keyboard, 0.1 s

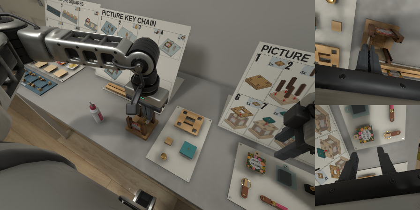R 294 316 139, -1 100 0, -49 0 -87, 40. L -30 371 266, 0 100 0, -87 0 50, 2. Base. Head 25 50. Camera 457, 0 77 64, 100 0 0

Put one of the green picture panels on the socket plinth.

L> f3 x2
